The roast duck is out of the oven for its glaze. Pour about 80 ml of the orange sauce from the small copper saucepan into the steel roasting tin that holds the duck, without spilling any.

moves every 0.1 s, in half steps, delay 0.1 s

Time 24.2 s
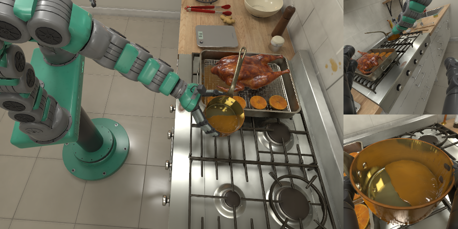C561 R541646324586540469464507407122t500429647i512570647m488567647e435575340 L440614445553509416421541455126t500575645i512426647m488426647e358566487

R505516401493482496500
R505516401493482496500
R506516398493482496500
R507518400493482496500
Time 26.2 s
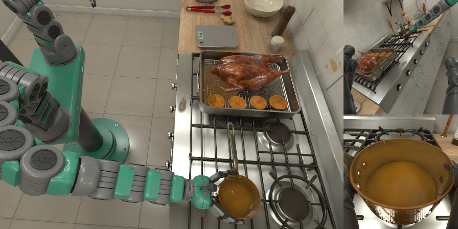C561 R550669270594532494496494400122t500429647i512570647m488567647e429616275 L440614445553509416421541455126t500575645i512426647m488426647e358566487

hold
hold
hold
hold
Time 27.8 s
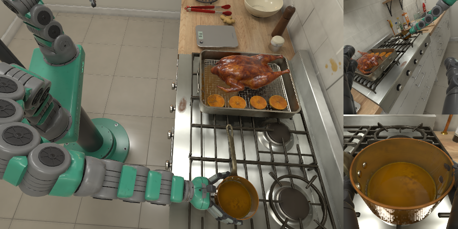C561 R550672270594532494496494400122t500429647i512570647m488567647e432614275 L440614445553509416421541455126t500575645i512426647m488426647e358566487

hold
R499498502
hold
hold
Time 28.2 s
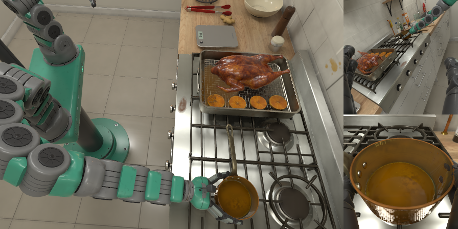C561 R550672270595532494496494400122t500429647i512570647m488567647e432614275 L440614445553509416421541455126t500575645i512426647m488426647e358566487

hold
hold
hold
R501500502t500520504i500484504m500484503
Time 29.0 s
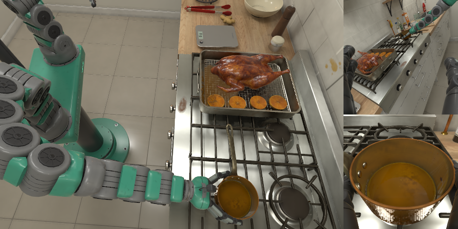C561 R550672270595532494496494400126t500427646i512573646m488569646e432614275 L440614445553509416421541455126t500575645i512426647m488426647e358566487

Rt500498500i500501500m500502500
Rt500492496i500507497m500511497
Rt500488493i500511494m500512495
Rt500491495i500511494m500509496
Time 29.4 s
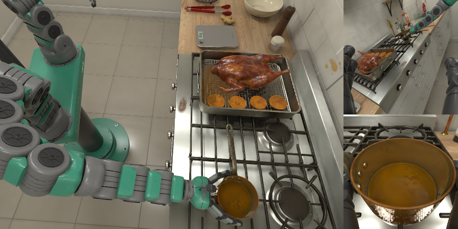C561 R550672270595532494496494400126t500420643i512579644m488578644e432614275 L440614445553509416421541455126t500575645i512426647m488426647e358566487

Rt500497498i500504498
Ri500499500
hold
Ri500498501
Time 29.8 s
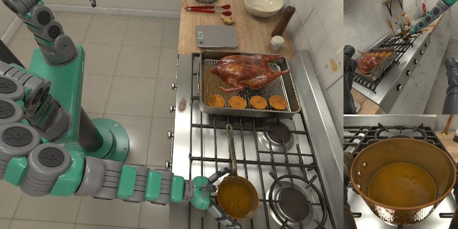C561 R550672270595532494496494400126t500417641i512582642m488582642e432614275 L440614445553509416421541455126t500575645i512426647m488426647e358566487

hold
R496498499
R490496501e493490498
R478494502e484484496
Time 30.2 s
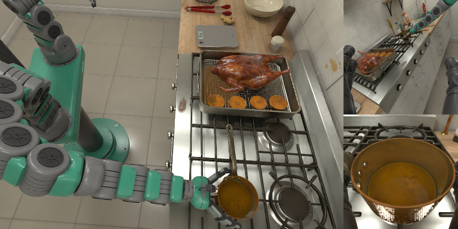C561 R549672270595532494496494400126t500417641i512582642m488582642e431613275 L440614445553509416421541455126t500575645i512426647m488426647e358566487

R463492500e471482492
R449482498
R438472501501498502500
R430460504501500504500
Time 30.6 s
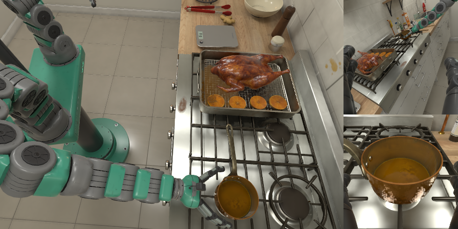C561 R539668271594533494495494400126t500417641i512582642m488582642e423608274 L440614445553509416421541455126t500575645i512426647m488426647e358566487

R430442504500500508500
R433432505499500513500
R434424502499500513500
R436426502501500512500
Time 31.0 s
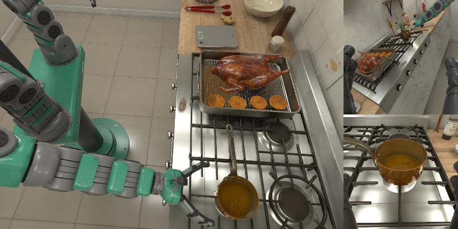C561 R525656272592539492494493400126t500417641i512582642m488582642e408593279 L440614445553509416421541455126t500575645i512426647m488426647e358566487

R440430503501500512500
R447438503501500512500
R457448502501500510500
R469462501500500508500
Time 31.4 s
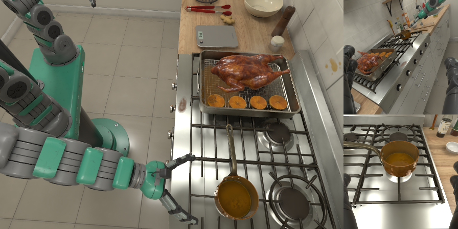C561 R513643272588546492494493400126t500417641i512582642m488582642e395583284 L440614445553509416421541455126t500575645i512426647m488426647e358566487

R479474500
R487482499
hold
hold
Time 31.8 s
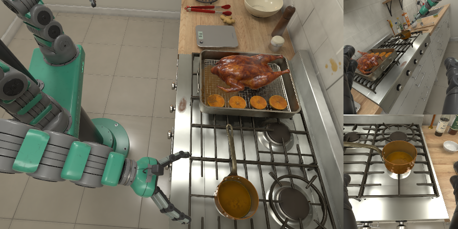C561 R510640273587548492494493400126t500417641i512582642m488582642e392581285 L440614445553509416421541455126t500575645i512426647m488426647e358566487

hold
hold
hold
hold
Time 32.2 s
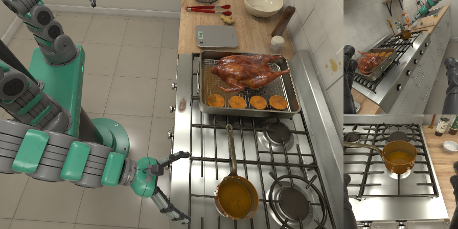C561 R510640273587548492494493400126t500417641i512582642m488582642e392581285 L440614445553509416421541455126t500575645i512426647m488426647e358566487

hold
hold
hold
hold
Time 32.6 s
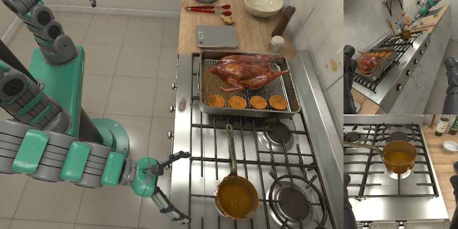C561 R510640273587548492494493400126t500417641i512582642m488582642e392581285 L440614445553509416421541455126t500575645i512426647m488426647e358566487

hold
hold
hold
hold
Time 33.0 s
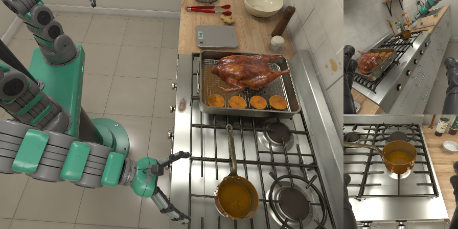C561 R510640273587548492494493400126t500417641i512582642m488582642e392581285 L440614445553509416421541455126t500575645i512426647m488426647e358566487

hold
hold
hold
hold
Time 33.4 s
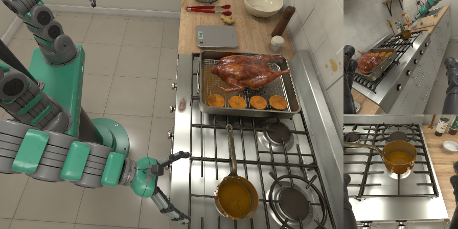C561 R510640273587548492494493400126t500417641i512582642m488582642e392581285 L440614445553509416421541455126t500575645i512426647m488426647e358566487

hold
hold
hold
hold
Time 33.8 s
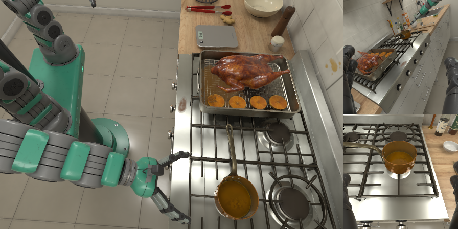C561 R510640273587548492494493400126t500417641i512582642m488582642e392581285 L440614445553509416421541455126t500575645i512426647m488426647e358566487

hold
hold
hold
hold
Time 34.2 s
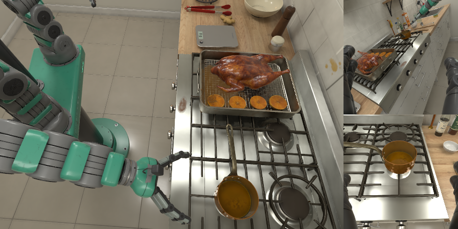C561 R510640273587548492494493400126t500417641i512582642m488582642e392581285 L440614445553509416421541455126t500575645i512426647m488426647e358566487

hold
hold
hold
hold
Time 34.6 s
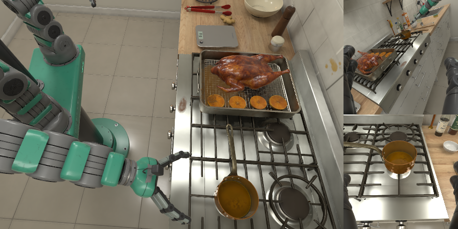C561 R510640273587548492494493400126t500417641i512582642m488582642e392581285 L440614445553509416421541455126t500575645i512426647m488426647e358566487

hold
hold
hold
hold
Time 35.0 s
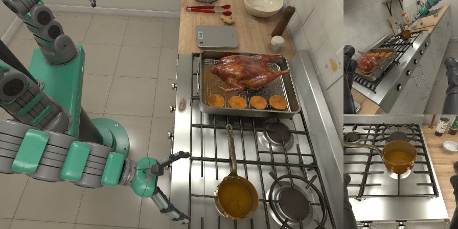C561 R510640273587548492494493400126t500417641i512582642m488582642e392581285 L440614445553509416421541455126t500575645i512426647m488426647e358566487

hold
hold
hold
hold
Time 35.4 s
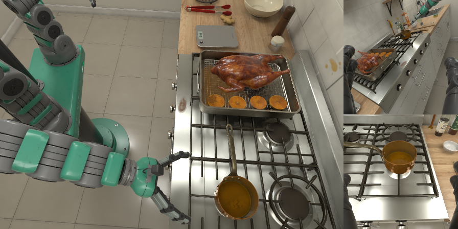C561 R510640273587548492494493400126t500417641i512582642m488582642e392581285 L440614445553509416421541455126t500575645i512426647m488426647e358566487

hold
hold
hold
hold
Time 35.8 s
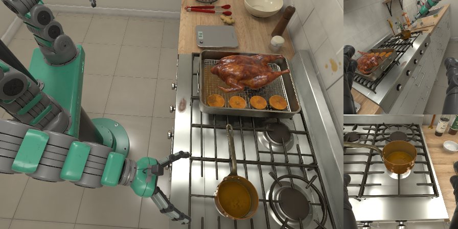C561 R510640273587548492494493400126t500417641i512582642m488582642e392581285 L440614445553509416421541455126t500575645i512426647m488426647e358566487

hold
hold
hold
hold
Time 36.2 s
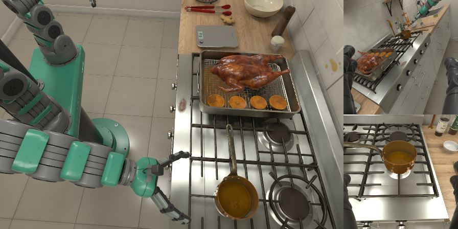C561 R510640273587548492494493400126t500417641i512582642m488582642e392581285 L440614445553509416421541455126t500575645i512426647m488426647e358566487

hold
hold
hold
hold
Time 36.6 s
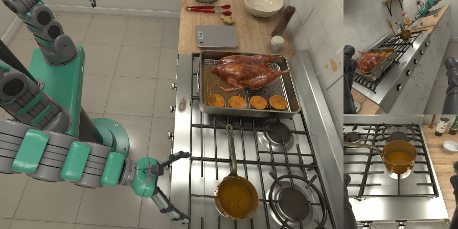C561 R510640273587548492494493400126t500417641i512582642m488582642e392581285 L440614445553509416421541455126t500575645i512426647m488426647e358566487

hold
hold
hold
hold
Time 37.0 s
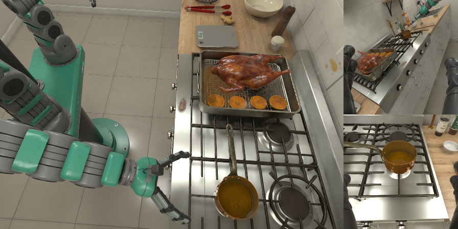C561 R510640273587548492494493400126t500417641i512582642m488582642e392581285 L440614445553509416421541455126t500575645i512426647m488426647e358566487

hold
hold
hold
hold
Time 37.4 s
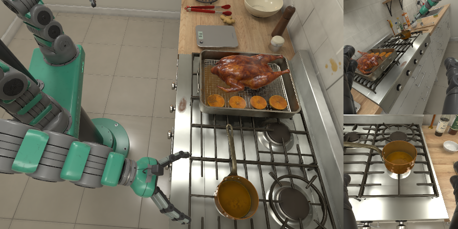C561 R510640273587548492494493400126t500417641i512582642m488582642e392581285 L440614445553509416421541455126t500575645i512426647m488426647e358566487

hold
hold
hold
hold
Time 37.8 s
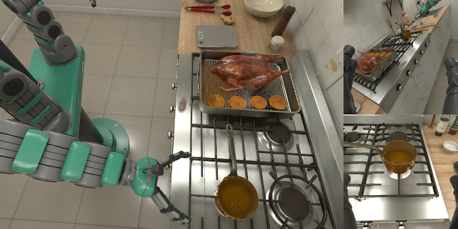C561 R510640273587548492494493400126t500417641i512582642m488582642e392581285 L440614445553509416421541455126t500575645i512426647m488426647e358566487

hold
hold
hold
hold
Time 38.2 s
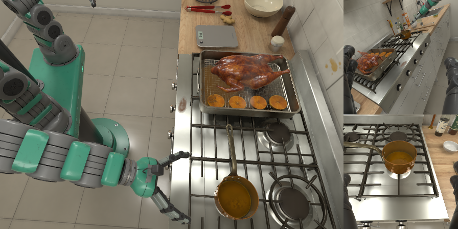C561 R510640273587548492494493400126t500417641i512582642m488582642e392581285 L440614445553509416421541455126t500575645i512426647m488426647e358566487

hold
hold
hold
hold
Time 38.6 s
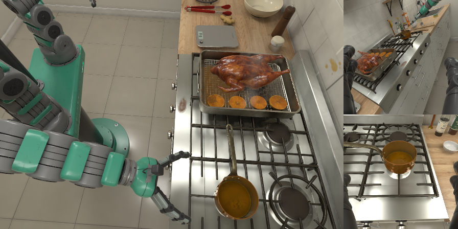C561 R510640273587548492494493400126t500417641i512582642m488582642e392581285 L440614445553509416421541455126t500575645i512426647m488426647e358566487

hold
hold
hold
hold
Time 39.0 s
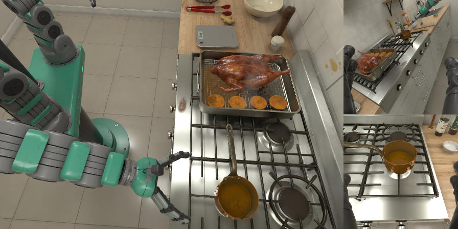C561 R510640273587548492494493400126t500417641i512582642m488582642e392581285 L440614445553509416421541455126t500575645i512426647m488426647e358566487

hold
hold
hold
hold
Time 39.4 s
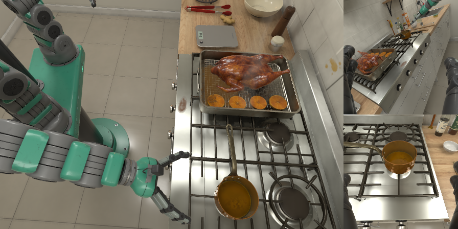C561 R510640273587548492494493400126t500417641i512582642m488582642e392581285 L440614445553509416421541455126t500575645i512426647m488426647e358566487

done
